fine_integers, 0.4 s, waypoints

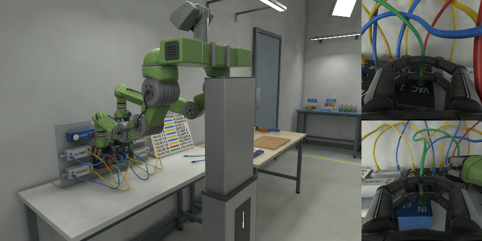R 666 -37 268, 5 0 -100, 2 100 0, 0, tips 19 -9 132, 18 7 132, -18 10 131, -18 -12 130. L 657 104 124, 7 -8 -99, -1 100 -8, 0, tips 18 9 132, 18 -6 131, -18 -12 129, -18 10 129. Base. Camera -595 872 578, 64 -75 -16, -76 -65 -2
66578,-3681,26760,315,30877,-19,0,1894,-877,13176,1842,683,13159,-1842,1048,13055,-1842,-1166,13034,65676,10363,12427,-237,30708,-1287,0,1794,884,13159,1842,-601,13114,-1842,-1151,12934,-1842,1042,12930,0,0,0

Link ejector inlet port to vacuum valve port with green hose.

66553,-3698,26992,346,30905,-23,1918,1795,-1722,13076,1842,1808,13067,-1842,1709,13068,-1842,-1706,13046,65841,10288,12312,-92,30921,-1315,0,1794,484,12559,1842,-1,12416,-1842,-248,12433,-1842,245,12430,19,-1,-1
